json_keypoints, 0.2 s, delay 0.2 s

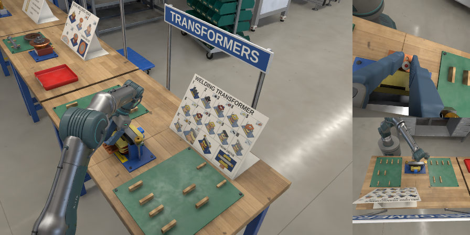R 412 449 79, -53 5 -85, -1 100 7, 18. Base. Camera 114 -413 929, 48 61 -63, 81 -59 4
{"arm": {"points": [475.9, 443.1, 180.4, 412.4, 430.5, 77.6, 412.1, 468.4, 80.1]}, "base": [0.0, 0.0, 0.000]}

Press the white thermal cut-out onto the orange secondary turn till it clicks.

{"arm": {"points": [475.5, 442.9, 174.9, 412.1, 439.3, 72.6, 411.9, 459.3, 74.0]}, "base": [0.1, 0.0, 0.000]}
